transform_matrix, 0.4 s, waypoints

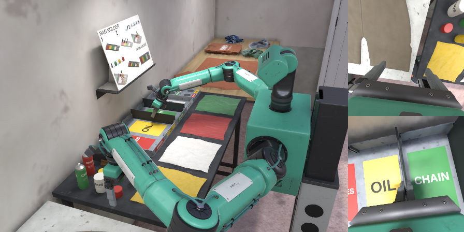R 764 -391 51, 42 1 -91, 0 -100 0, 4. L 494 424 229, 0 0 -100, 0 -100 0, 110. Base. Camera 29 1098 922, 33 -82 -47, -93 -36 -3
right matrix: 0.906 0.003 0.424 0.764 0.001 -1.000 0.005 -0.391 0.424 -0.005 -0.906 0.051; gripper: 0.004
left matrix: 1.000 0.000 -0.001 0.494 0.000 -1.000 -0.001 0.424 -0.001 0.001 -1.000 0.229; gripper: 0.110
base: 0.000 0.000 0.000

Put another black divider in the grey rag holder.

right matrix: 0.907 0.001 0.420 0.763 0.003 -1.000 -0.005 -0.391 0.420 0.006 -0.907 0.046; gripper: 0.028
left matrix: 1.000 0.000 -0.001 0.495 0.000 -1.000 -0.001 0.425 -0.001 0.001 -1.000 0.228
